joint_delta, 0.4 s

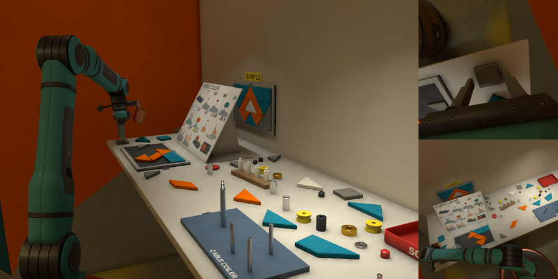R joints -45 15 94 0 70 65, 585 517 35, 0 0 -100, 36 93 0, 65. Camera -245 -1051 389, 64 74 -22, 75 -66 -3

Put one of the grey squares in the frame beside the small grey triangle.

R501503510500488499495
